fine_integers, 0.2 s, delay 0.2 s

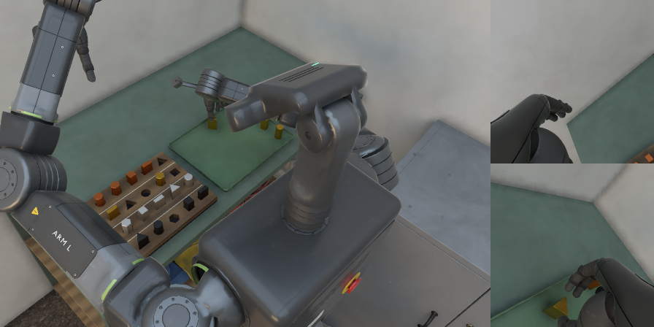R 586 -345 74, 0 0 -100, 59 -81 0, 34, tips 14 22 124, 24 71 125, 6 71 125, -10 41 66, -22 39 60. L 565 49 454, 0 0 -100, -100 0 0, 96, tips 15 12 123, 21 -106 124, 4 -106 125, -13 -107 122, -28 -104 102. Base. Camera -172 323 992, 44 -49 -75, -69 -72 7
58637,-34466,7367,29858,9745,-35,3405,1446,2222,12382,2382,7143,12539,622,7111,12497,-1020,4061,6621,-2167,3875,5986,56538,4947,45421,22204,-22218,-4,9600,1510,1199,12309,2107,-10567,12423,400,-10621,12529,-1252,-10688,12155,-2813,-10439,10221,0,0,0

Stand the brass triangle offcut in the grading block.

58585,-34361,5214,29910,9618,-44,1351,1510,3246,12487,2382,6119,12540,621,6145,12496,-1024,4069,6626,-2140,3872,5992,56560,4978,45410,22201,-22214,-4,9600,1510,1198,12309,2107,-10567,12423,400,-10621,12529,-1252,-10688,12155,-2813,-10439,10221,-14,-5,2
